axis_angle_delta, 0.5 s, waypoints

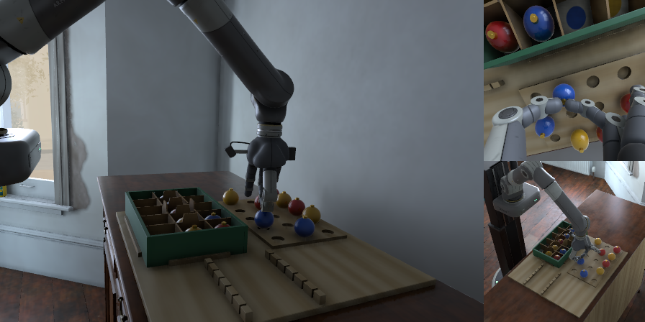R 657 -88 1021, 0 0 -100, 33 94 0, 3, tips 0 -16 158, 30 118 163, 0 11 160, -30 118 163. Base. Camera 261 -821 1277, 40 90 -17, 91 -40 5

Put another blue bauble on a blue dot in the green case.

position: 0.0 0.0 1.8; rotation: -0.45 0.81 -0.37 0.1; gripper: 0.0; thumb: 0.0 0.2 -0.1; index: 0.0 -0.7 0.4; middle: 0.0 -0.3 -0.1; ring: 0.0 -0.5 0.4
base: 0.0 0.0 0.0
